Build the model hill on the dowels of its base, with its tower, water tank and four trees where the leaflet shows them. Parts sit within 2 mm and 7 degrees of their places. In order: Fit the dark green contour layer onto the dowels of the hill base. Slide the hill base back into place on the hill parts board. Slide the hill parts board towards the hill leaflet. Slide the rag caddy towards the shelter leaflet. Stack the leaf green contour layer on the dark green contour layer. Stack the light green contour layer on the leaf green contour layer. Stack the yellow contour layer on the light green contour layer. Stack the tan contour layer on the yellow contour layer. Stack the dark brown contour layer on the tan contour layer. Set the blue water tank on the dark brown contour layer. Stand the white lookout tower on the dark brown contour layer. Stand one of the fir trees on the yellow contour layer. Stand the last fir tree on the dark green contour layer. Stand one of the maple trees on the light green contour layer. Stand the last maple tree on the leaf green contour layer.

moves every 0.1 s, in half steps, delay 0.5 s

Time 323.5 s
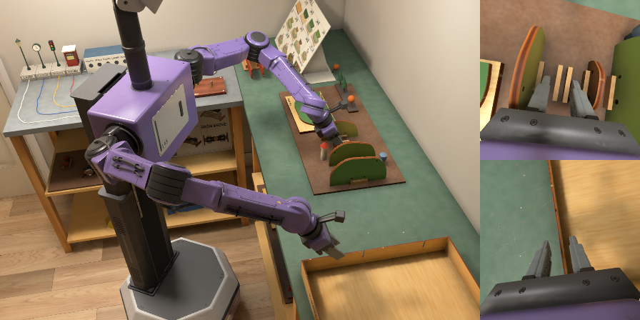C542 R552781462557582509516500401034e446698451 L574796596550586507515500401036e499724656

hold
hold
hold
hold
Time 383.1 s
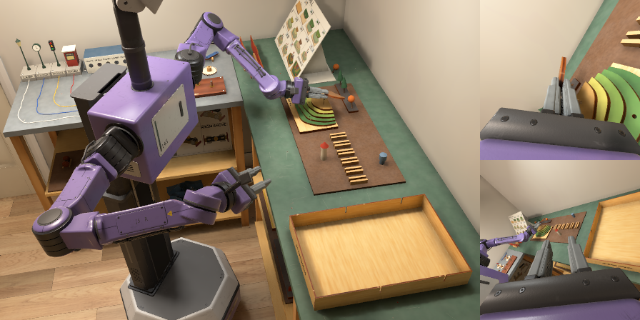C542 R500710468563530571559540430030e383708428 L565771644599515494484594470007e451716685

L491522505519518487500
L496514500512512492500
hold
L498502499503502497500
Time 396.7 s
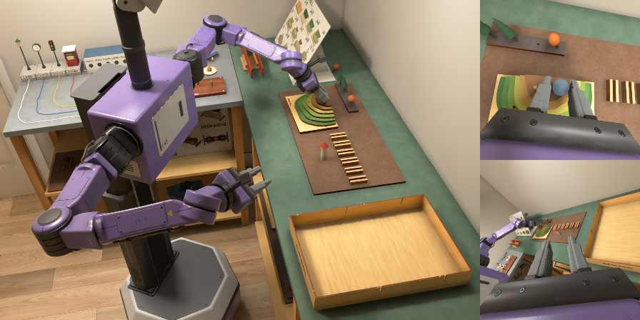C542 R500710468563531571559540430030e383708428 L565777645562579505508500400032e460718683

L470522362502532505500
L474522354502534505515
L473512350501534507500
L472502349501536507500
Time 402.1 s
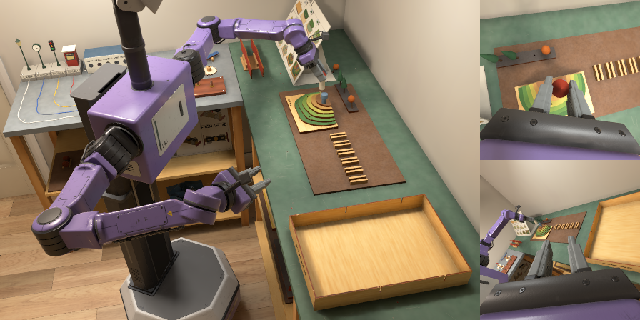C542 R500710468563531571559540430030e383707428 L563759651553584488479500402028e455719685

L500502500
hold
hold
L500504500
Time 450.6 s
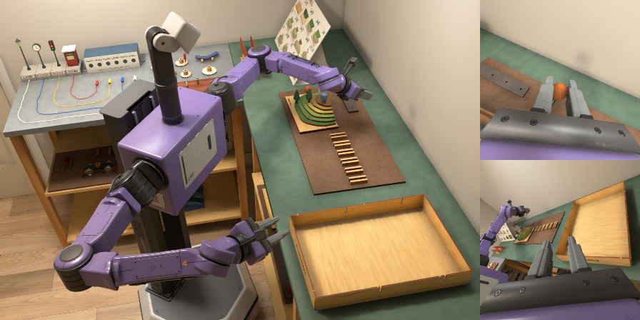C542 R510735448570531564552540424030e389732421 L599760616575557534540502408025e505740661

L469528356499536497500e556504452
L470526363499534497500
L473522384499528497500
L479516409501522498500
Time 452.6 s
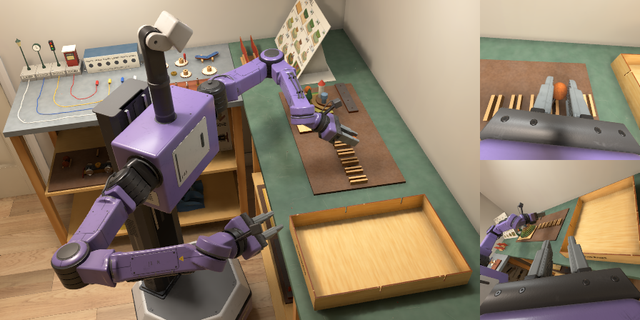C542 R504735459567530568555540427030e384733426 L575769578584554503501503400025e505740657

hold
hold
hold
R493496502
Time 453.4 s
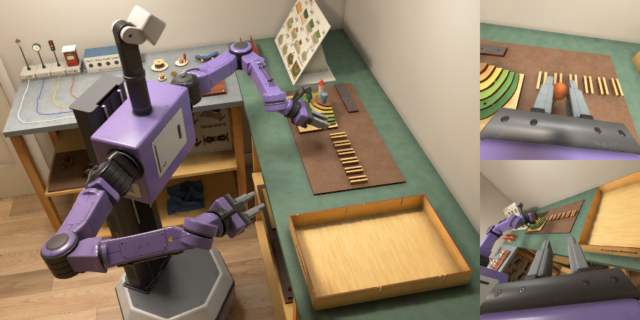C542 R495735471563531572560540431030e378733430 L559769594584554507507503400025e485740669

L487570513
L486588517500502500500
L486596517
L485594516
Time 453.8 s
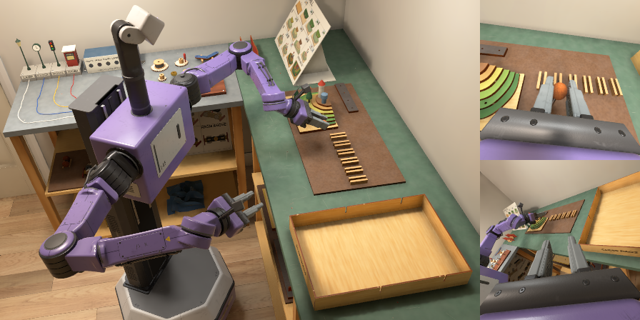C542 R495735471563531571560540430030e377733430 L559770594584554507507503400025e485740669

L487580513
L491562508
L496544505
L499532502
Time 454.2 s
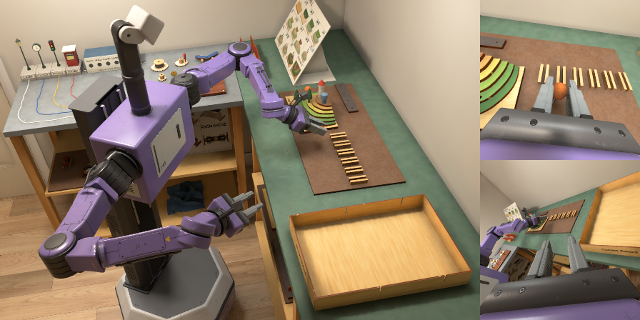C542 R495735471563531571560540430030e377733430 L557781596584554507506503400025e483742671

L500518500
hold
hold
L499502502500500500510
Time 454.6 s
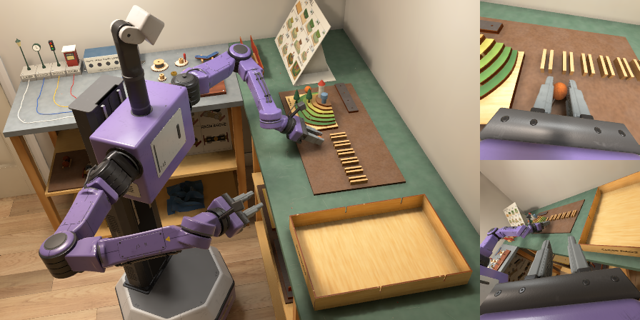C542 R495735471563531571560540430030e377733430 L556792598584554507506503400025e482744671

hold
L499498502
L497482500
L496466499500500503500
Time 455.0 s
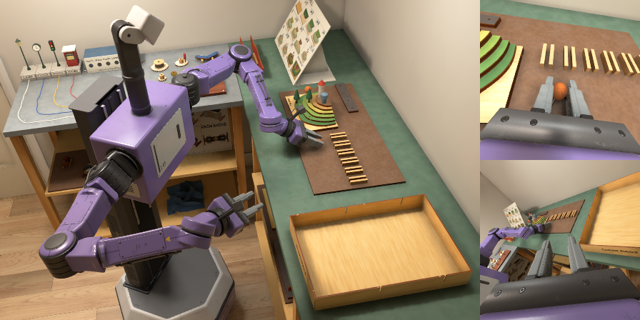C542 R495735471563531571560540430030e377733430 L556794598584554507506503400025e482745671

L496462499502504514500
L497466498503506525503
L500480497504510537500
L501492496505510545500
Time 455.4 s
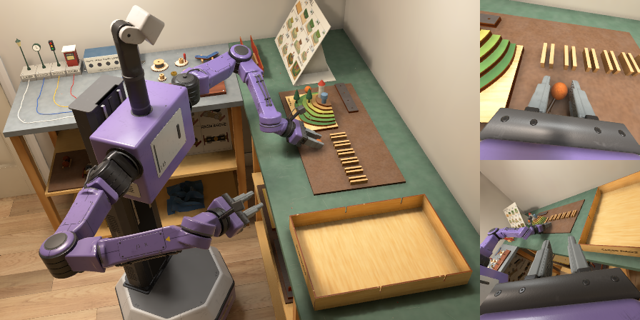C542 R495735471563531571560540430030e377733430 L556794598584554507506503400035e482745671

L502500497506512548500
L501504496506512551500
L500502497506514551500
L500502497505514552500
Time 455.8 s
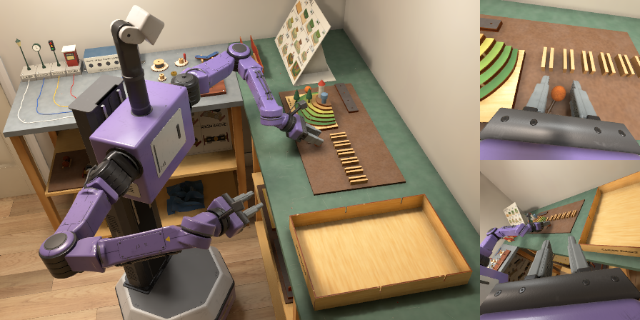C542 R495735471563530572560540430030e377733430 L555789598579561506503505400038e482743672

L500502497505514552500
L500502497505512552500
L500500497506512551500e535490462
L497500498506512551500
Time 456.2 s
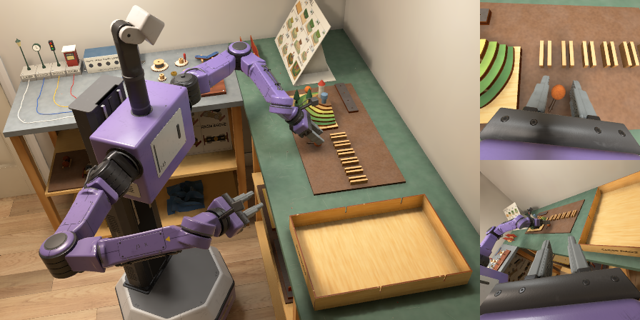C542 R495735471563531571560540430030e377733430 L556789597561579504496508400038e484740670

L497498498506512551500
L498498499506512551500
L498498499506512551500
L498496499506514551500
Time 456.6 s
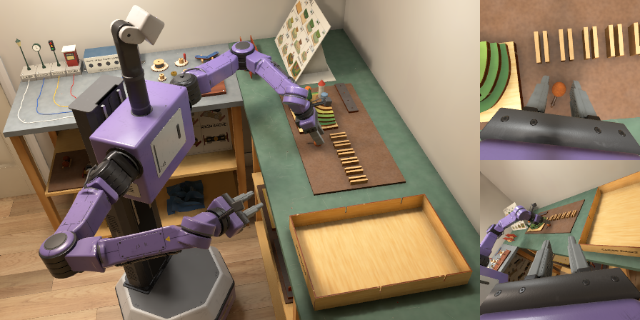C542 R495735471563531571560540430030e377733430 L556790597538592503487509401038e488738665

L497496500506514551500
L497496500506512551500
L497494500506512548500
L498494499505510545500
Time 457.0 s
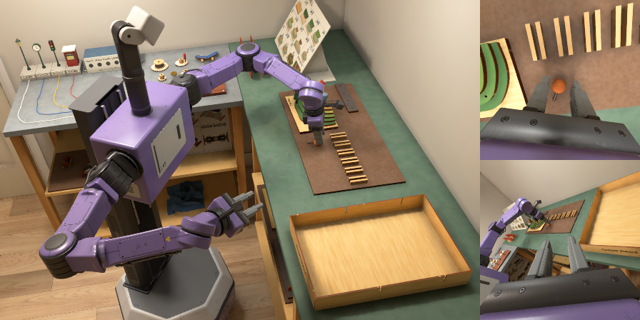C542 R495735471563531571560540430030e377733430 L555789597513599505478508403038e494736658

L500494500504510537500
L500494500503506528500
L500496500502504517500
hold
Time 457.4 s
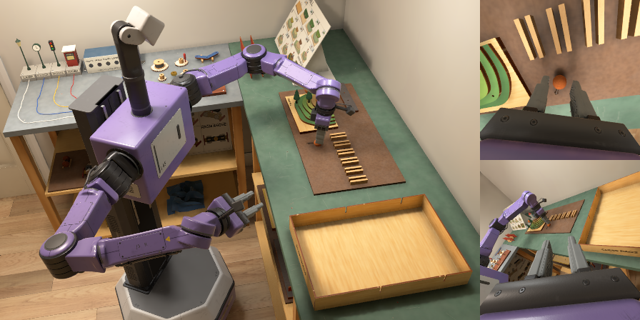C542 R495735471563531571560540430030e377733430 L555789597487599508470504405038e499733649

hold
hold
hold
L495518503500498503500
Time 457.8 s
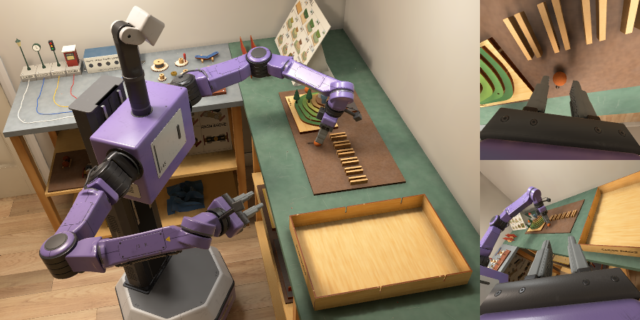C542 R495735471563531571560540430030e377733430 L555788597471595511466501406038e503731640

L489536507
L487548507
L487546507500498503500
L489532504
hold
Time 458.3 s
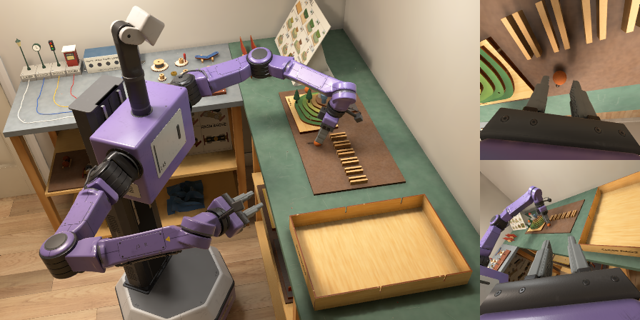C542 R495735471563531571560540430030e377733431 L555788597470595511466500406038e503731639

L497506500
hold
hold
L500500500500500500482
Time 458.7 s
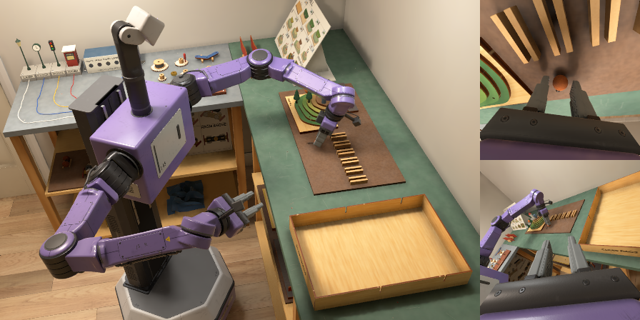C542 R495735471563531571560540430030e377733431 L553794598468594511467500406038e503735641

hold
L500500500
hold
L500490503500500497494
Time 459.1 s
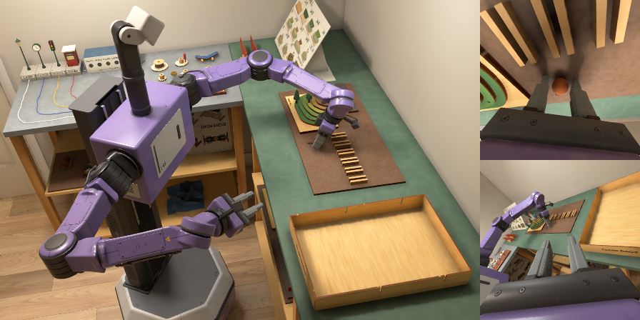C542 R495735471563531571560540430030e377733431 L552796598468594511467500406038e503735641

L499470504498500496500
L499458514496500486500
L498458529490500474500
L498466542487500462500e450508598
L496474550482502455500
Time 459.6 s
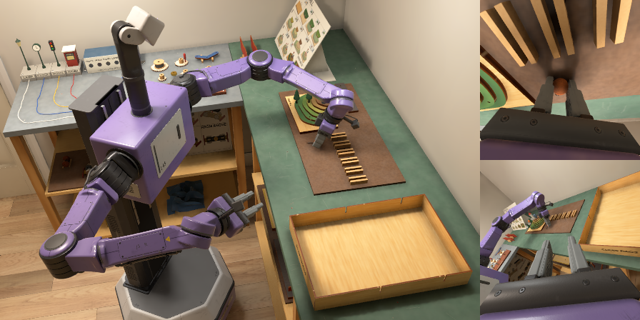C542 R495735471563531571560540430030e377733431 L553796598468594511467500406025e503735641

L496476553482502452500
L496476553481502450500
L496476553481500450500
L495474552481500450500
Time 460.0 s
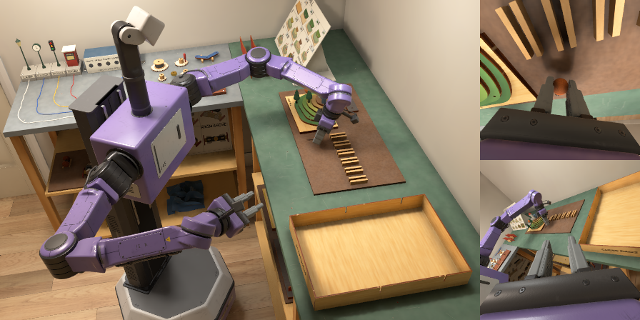C542 R495735471563530572560540431030e377733430 L552791600475596509467500406025e499733649

L496474553481500450500
L496474553481502450500
L496472553481502450500
L495472552481502450500
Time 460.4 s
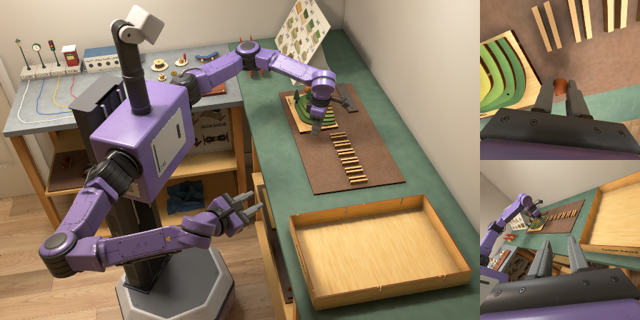C542 R495735471563531572560540430030e377733430 L552787608500600499466499406025e488737666

L495472552481502450500
L495474552481502450500
L496476550481500450500
L496480548481500450500
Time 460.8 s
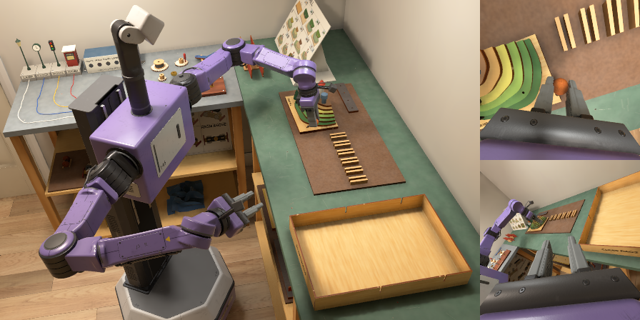C542 R495735471563530572560540431030e377733431 L552784616526596490465499406025e473739678

L495486545481500450500
L496494540482502452500
L498504532485502458500
L500512520486502466500
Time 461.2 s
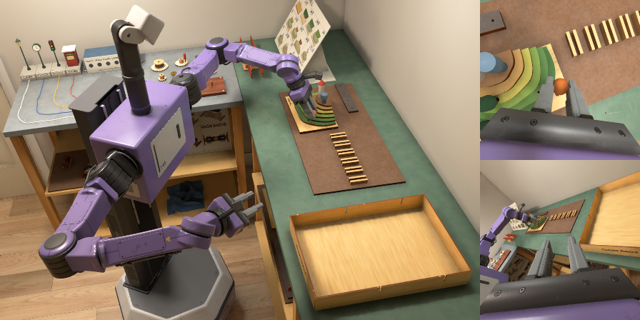C542 R495735471563530572560540431030e377733431 L551780624549585480464499407025e455743686

L500516510491500475500
hold
L499506502498500493500
hold
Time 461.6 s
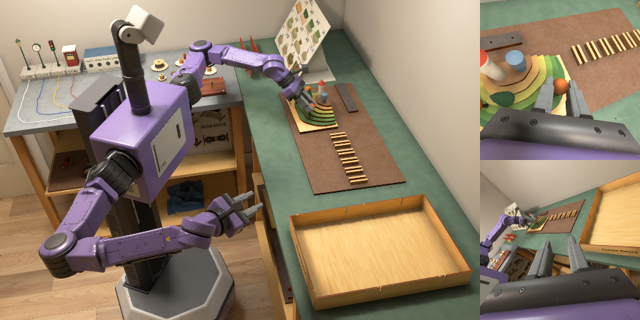C542 R495735471563530572560540430030e377733431 L551778631569567473464500407025e439748688

hold
hold
hold
L500502500
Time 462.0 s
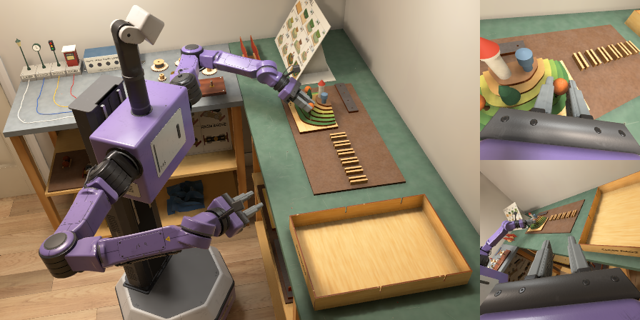C542 R495735471563531571560540430030e377733431 L551780633577557470463500407025e434750688

L499506502
L499508502
L499510502
L499510502
L500510500
L500508500501500498500
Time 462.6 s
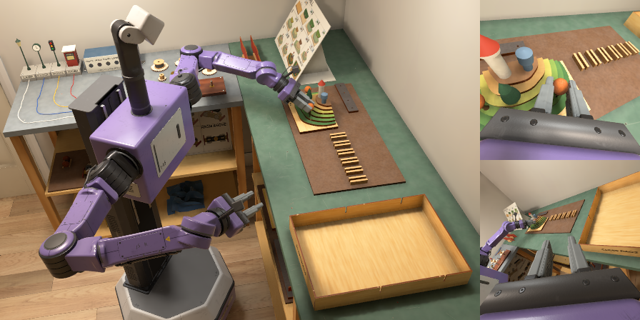C542 R495735471563531571560540430030e377733431 L550780633577556469463500407025e434750688

hold
hold
hold
hold
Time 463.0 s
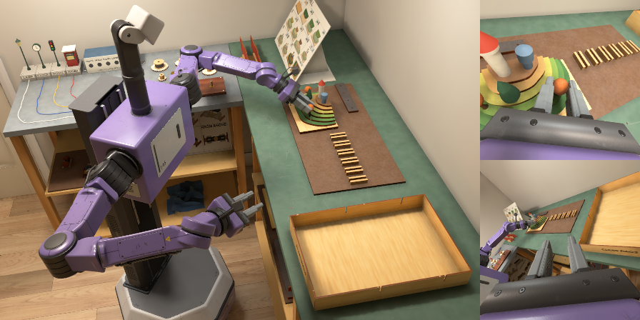C542 R495735471563531571560540430030e377733431 L550781633577556469463500407025e433751688

L500504500
hold
L500506500
L500504500500500500510
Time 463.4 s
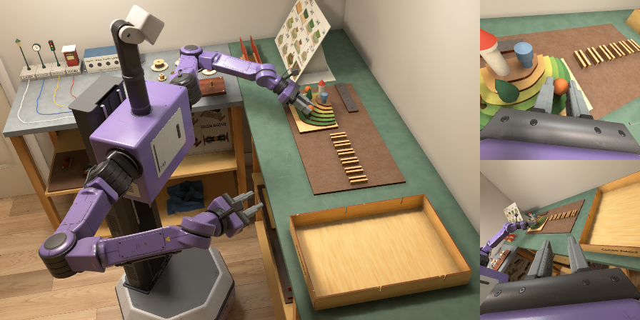C542 R495735471563531571560540430030e377733431 L550782633577556470463501407025e433751688

L500502500500500500508
hold
hold
hold
hold
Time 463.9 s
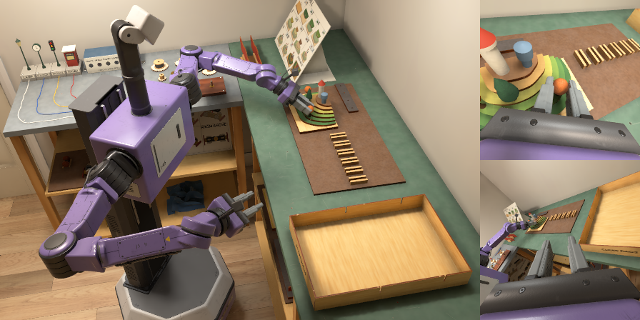C542 R495735471563531571560540430030e377733431 L550783633577556470463501407026e433751688

hold
hold
L482488506e480494500
L466474514
